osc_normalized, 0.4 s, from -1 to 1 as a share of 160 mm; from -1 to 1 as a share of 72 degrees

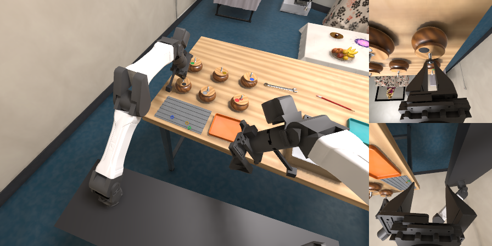R 276 -71 981, -2 64 -77, -96 20 19, 75. L 652 235 927, 60 -5 -80, 5 100 -3, 16. Camera 22 22 1495, 54 18 -83, 31 -95 0

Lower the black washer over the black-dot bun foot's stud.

[0.000, 0.000, 0.000, 0.000, 0.000, 0.000, -1.00, -0.007, 0.001, -0.020, 0.001, 0.007, 0.000, 0.61]
